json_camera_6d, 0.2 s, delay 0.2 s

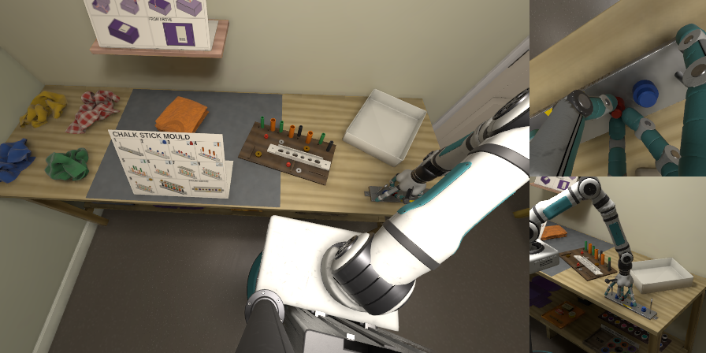R 565 66 923, 0 44 90, -7 -90 43, 10, tips 0 -15 147, 89 -29 145, 8 9 147, -8 10 147, -94 -30 144. Base. Head 12 64. Camera 895, 0 -44 -90
{"arm": {"position": [0.565, 0.066, 0.923], "rotation": [-0.998, 0.061, -0.027, -0.066, -0.898, 0.435], "gripper": 0.010, "thumb": [0.000, -0.015, 0.147], "index": [0.089, -0.029, 0.145], "middle": [0.008, 0.009, 0.147], "ring": [-0.008, 0.010, 0.147], "little": [-0.094, -0.030, 0.144]}, "base": [0.000, 0.000, 0.000], "head": [0.208, 1.118]}

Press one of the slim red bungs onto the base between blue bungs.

{"arm": {"position": [0.564, 0.059, 0.909], "rotation": [-0.998, 0.061, -0.026, -0.066, -0.898, 0.435], "gripper": 0.025, "thumb": [0.000, -0.022, 0.146], "index": [0.107, -0.034, 0.134], "middle": [0.011, 0.016, 0.147], "ring": [-0.012, 0.016, 0.147], "little": [-0.109, -0.036, 0.133]}, "base": [0.000, 0.000, 0.000], "head": [0.207, 1.118]}
